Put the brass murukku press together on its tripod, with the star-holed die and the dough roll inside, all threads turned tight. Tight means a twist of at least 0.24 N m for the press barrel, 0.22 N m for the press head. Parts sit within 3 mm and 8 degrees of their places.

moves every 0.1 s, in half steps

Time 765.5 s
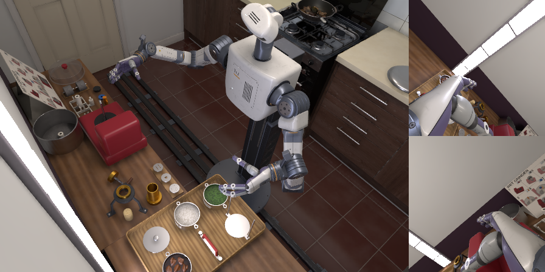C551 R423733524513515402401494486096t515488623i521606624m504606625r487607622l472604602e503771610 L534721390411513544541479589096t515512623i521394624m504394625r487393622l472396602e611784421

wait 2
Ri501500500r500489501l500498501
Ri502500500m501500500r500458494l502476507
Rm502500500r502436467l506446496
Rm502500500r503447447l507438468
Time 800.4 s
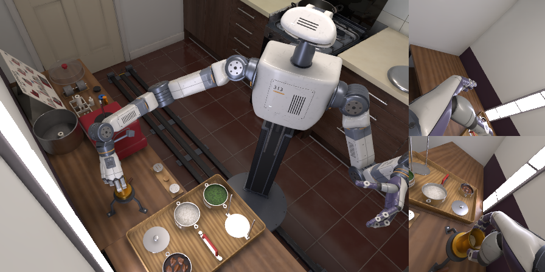C551 R431767407500600500529500404042t515517624i524574625m506574625r490540562l479539556e468728492 L631701354401513491489479597096t515512623i521394624m504394625r487393622l472396602e681764421

R500500500500582500500t503534490l501501498
R497500500498580499500r500500497l500500498
R497500500498576499500r500501497l500500498
R497500500500574500500
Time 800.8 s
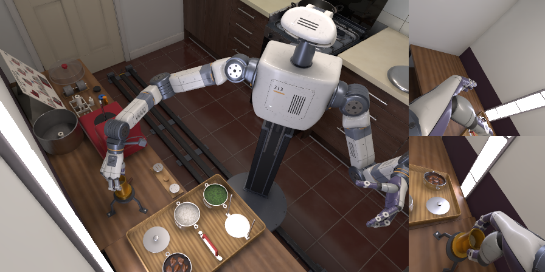C551 R431767407500600500475500403042t515517624i524573625m505574625r490540559l479540554e468727505 L631701354401513491489479597096t515512623i521394624m504394625r487393622l472396602e681764421

R497500500500576500500r500501497l500501498
R497500500500580500500
R499500502500588500500
R499500502500596500500r500501499l500501499
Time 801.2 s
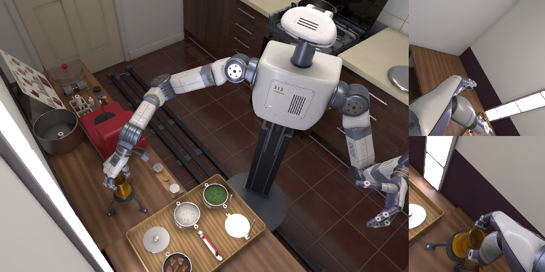C551 R431767407500600500431500428042t515517624i524573625m505574625r490541557l478541552e469729505 L631701354401513491489479597096t515512623i521394624m504394625r487393622l472396602e681764421

R498500503500600500500
R498500503502604501500
R498500503502606501500r499501499
R498500503502606501500
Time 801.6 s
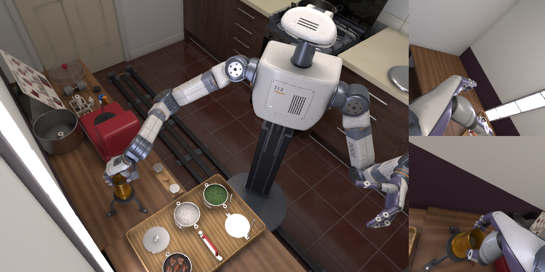C551 R430767408500600499400500501042t516517624i524573625m505573625r490542556l478542551e473737490 L631701354401513491489479597096t515512623i521394624m504394625r487393622l472396602e681764420

R499500504500606500500
R500500503503598500500
R500500503503564500500t502535490m501484495r500501500
R500500503502524501500
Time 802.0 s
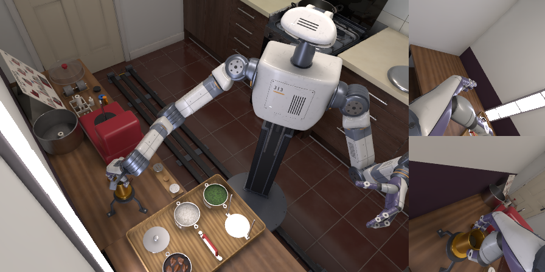C551 R430767408500600500416500554042t515516624i524573625m506573625r490543556l478542551e479740471 L631701354401513491489479597096t515512623i521394624m504394625r487393622l472396602e681764420

hold
R500500503
hold
Rt501518497i499491499m499492498
Rt501500500i500500501m500499500
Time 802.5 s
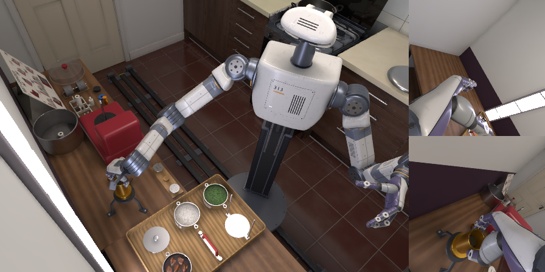C551 R430767408500600500416500554042t515516624i524573625m507573625r490543556l478542551e479740470 L631701354401513491489479597096t515512623i521394624m504394625r487393622l472396602e681764421

R499500502500494500500t500498500i500502500m500502500
R499500502500490500500t500496500i500504500m500504500
R500500500500468500500t499494499i499509499m500509499r500499502l500499501
R500502500500428500500t499496500i499507500m500507500r500500504l500499504e475496574
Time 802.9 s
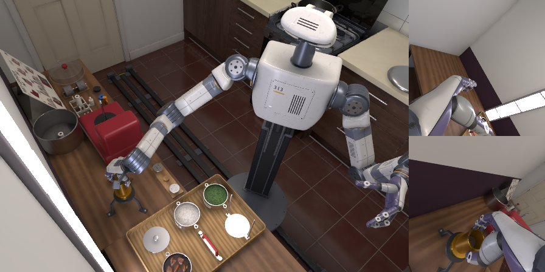C551 R430767408500600500408500540055t515510624i524580625m506580625r490542557l478541552e478740473 L631701354401513491489479597096t515512623i521394624m504394625r487393622l472396602e681764421

R498500499500398500500t499499500r500499505l500499503
R500500500498386499500r500499503l501499505
R501498498498384499500t500502500r500497504l501499504
R502498497498384499500t500502500
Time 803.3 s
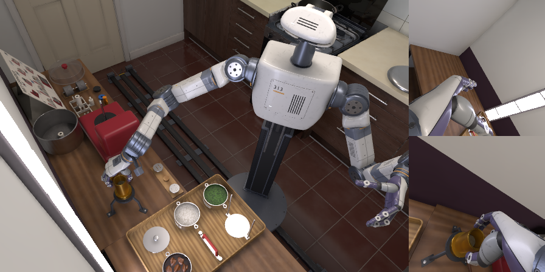C551 R430768408500600501407500463057t515511624i524582626m507582625r490540562l478540557e472736494 L631701354401513491489479597096t515512623i521394624m504394625r487393622l472396602e681764420

R502498497498386499500r500498503l501499502
R501498498498394499500r500500502
R500498500497402500500l500500501
R498498499496410499500r500501501l500500501
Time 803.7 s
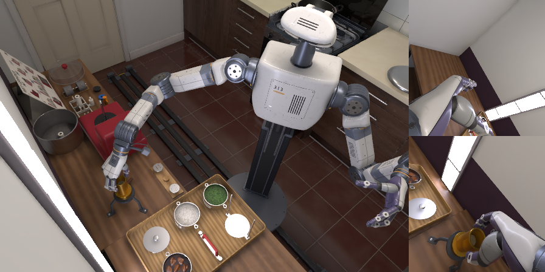C551 R431768408500600501456501410056t515511624i524582626m507582625r490540565l479539559e469728506 L631701354401513491489479597096t515512623i521394624m504394625r487393622l472396602e681764420

R498498499497416498500r500501501
R500498497498418499500
R501500498498414499500r500500501
R501500498498410499500
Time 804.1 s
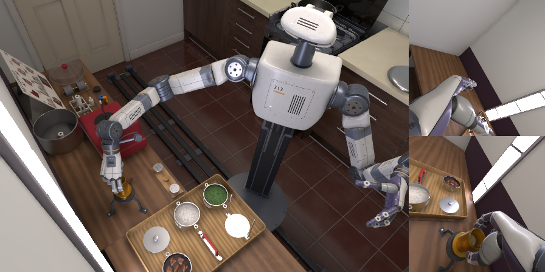C551 R431767408500600501514501401056t515512624i524582626m507582625r490540566l479539560e468727501 L631701354401513491489479597096t515512623i521394624m504394625r487393622l472396602e681764420

R501500498498424499500
R501498498499460502500
hold
hold
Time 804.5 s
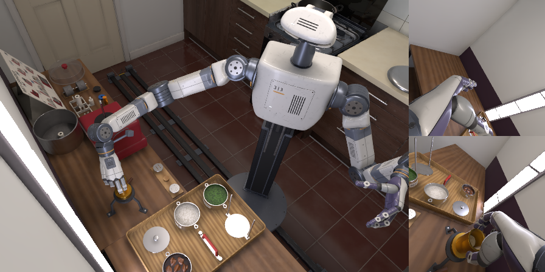C551 R431767407500600500539500408056t515512624i524582626m507582625r490540566l479539560e468727492 L631701354401513491489479597096t515512623i521394624m504394625r487393622l472396602e681764420

R500500503500500500500
hold
hold
Rt500505500i500495500m500495500
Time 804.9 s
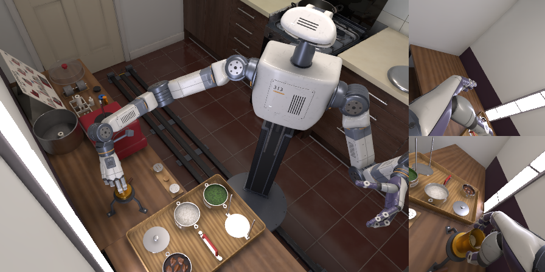C551 R431767407500600500539500408056t515512624i524582626m507582625r490540566l479539560e468727492 L631701354401513491489479597096t515512623i521394624m504394625r487393622l472396602e681764420

hold
Rt500505500i500495500m500495500
Rt500499500i500494500m500495500
Rt500499500i500494500m500495500
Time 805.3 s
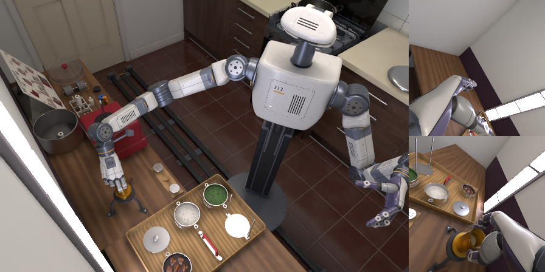C551 R431767408500600500539500408047t515515624i524576626m506577625r490540566l479539560e468727492 L631701354401513491489479597096t515512623i521394624m504394625r487393622l472396602e681764420

Ri500498500m499500500
Rt501513498i499494498m500495498r500500499l500500499
Rt502527494i499489497m500490496r500500497l501500497
R499500502500506500500t503536490i498484496m500484495
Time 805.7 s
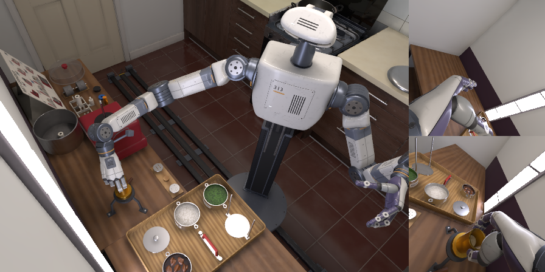C551 R431767408500600500539500408043t515517624i524574625m507575625r490540564l479539558e468727492 L631701354401513491489479597096t515512623i521394624m504394625r487393622l472396602e681764420

R498500499500534500500r500500497
R498498499500564500500t503534491i498482496m499483495r500500497l501500497
R498498499500578500500
R497500500500578500500t503534490r500500497
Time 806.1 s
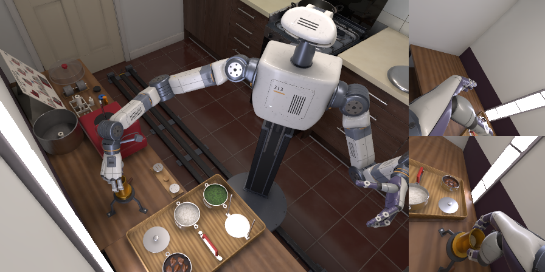C551 R431767407500600501497501400042t515517624i524573625m506574625r490540561l479539555e468727501 L632701354401513491489479597096t515512623i521394624m504394625r487393622l472396602e681764420

R497500500500576500500r500500497l500500498
R497500500500574500500
R497500500500574500500
R497500500500578500500r500501498l500501498
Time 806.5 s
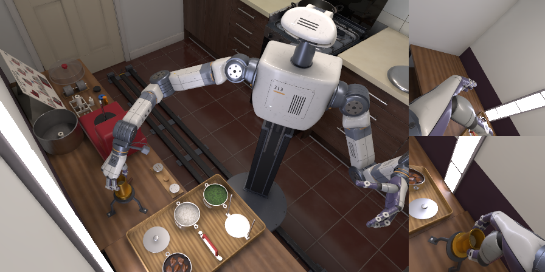C551 R431767407500600500447500415042t515517624i524573625m506575625r490540559l479539553e468726507 L632701354401513491489479597096t515512623i521394624m504394625r487393622l472396602e681764420

R497500500500586500500
R496500502500594500500
R498500503500600500500
R498500503500602500500r499502499l500501499
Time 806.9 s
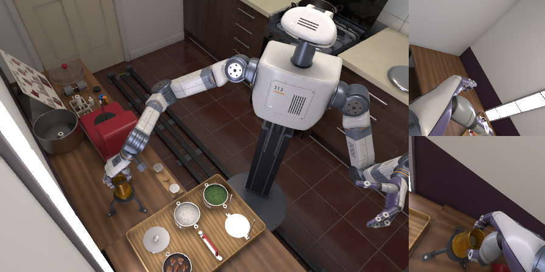C551 R431767407501600500406500466042t515517624i524573625m506574625r490540557l479540552e470732499 L631701354401513491489479597096t515512623i521394624m504394625r487393622l472396602e681764420

R498500503502604501500
R498500503502604501500
R499500504502604501500
R499500504503598500500
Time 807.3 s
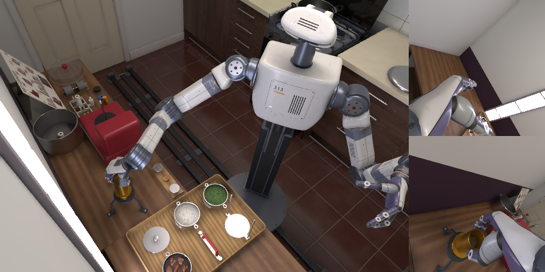C551 R430768408500600499407500537042t515517624i524573625m506574625r490542556l478541551e476739479 L631701354401513491489479597096t515512623i521394624m504394625r487393622l472396602e681764420

R500500503503564500500
hold
hold
hold
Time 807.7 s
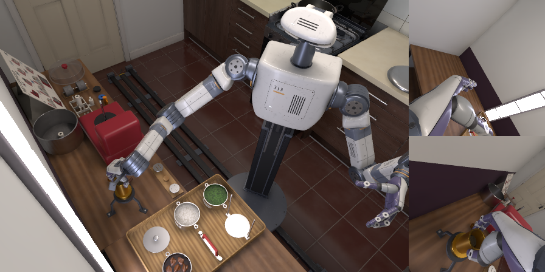C551 R430768408500600500416500555042t515517624i524573625m506574625r490542556l478541551e479739470 L631701354401513491489479597096t515512623i521394624m504394625r487393622l472396602e681764420

hold
Rt501518497i499491499m500492498
R500500503500496500500t500499500i500499500m500499500
R500500503500492500500t500498500i500502500m500502500
R500500503500484500500t500496500i500504500m500504500e490496523
